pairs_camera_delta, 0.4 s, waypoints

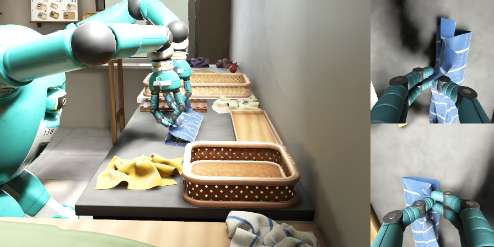R -46 -7 1217, 11 96 26, -98 6 19, 0, tips 0 -6 142, 12 6 145, -12 7 145. L -26 -61 1386, 0 96 27, 98 5 -17, 0, tips 0 6 147, 12 -5 148, -12 -7 148. Base. Camera 391, 0 -96 -27

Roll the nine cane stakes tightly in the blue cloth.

R: position x=-1 y=+4 z=+0 rotation rx=+0.0 ry=-0.1 rz=-0.5 thumb thumb_x=+0 thumb_y=+10 thumb_z=-5 index index_x=+0 index_y=-7 index_z=-3 middle middle_x=+0 middle_y=-9 middle_z=-3 | L: position x=-2 y=+3 z=+1 rotation rx=+0.0 ry=+0.1 rz=-1.2 thumb thumb_x=+0 thumb_y=-21 thumb_z=-11 index index_x=+0 index_y=+16 index_z=-8 middle middle_x=+0 middle_y=+18 middle_z=-9 | base forward=+0 left=+0 turn_left=+0.0
